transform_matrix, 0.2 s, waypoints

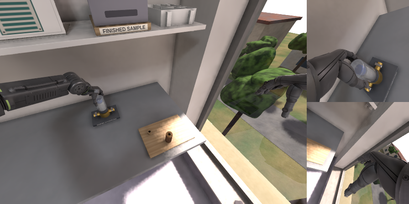R 372 -381 1163, 0 0 -100, 100 0 0, 81, tips 13 -10 103, 18 89 104, 3 90 105, -11 90 102, -24 88 86. L 639 272 962, -3 0 -100, -100 7 3, 61, tips 12 -2 105, 20 -76 105, 5 -76 105, -8 -34 54, -18 -33 47. Base. Camera 135 -6 1412, 72 -4 -69, -6 -100 0
right matrix: -0.001 1.000 -0.003 0.372 1.000 0.001 0.002 -0.381 0.002 -0.003 -1.000 1.163; gripper: 0.081; thumb: 0.013 -0.010 0.103; index: 0.018 0.089 0.104; middle: 0.003 0.090 0.105; ring: -0.011 0.090 0.102; little: -0.024 0.088 0.086
left matrix: -0.074 -0.997 -0.025 0.639 -0.997 0.074 0.005 0.272 -0.003 0.025 -1.000 0.962; gripper: 0.061; thumb: 0.012 -0.002 0.105; index: 0.020 -0.076 0.105; middle: 0.005 -0.076 0.105; ring: -0.008 -0.034 0.054; little: -0.018 -0.033 0.047
base: 0.000 0.000 0.000

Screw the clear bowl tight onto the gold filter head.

right matrix: -0.001 1.000 -0.002 0.372 1.000 0.001 0.002 -0.381 0.002 -0.002 -1.000 1.163
left matrix: 0.526 -0.850 -0.001 0.642 -0.850 -0.526 0.004 0.273 -0.004 -0.001 -1.000 0.964; index: 0.019 -0.075 0.105; middle: 0.005 -0.075 0.105; ring: -0.009 -0.034 0.055; little: -0.017 -0.033 0.050
base: 0.000 -0.001 -0.001
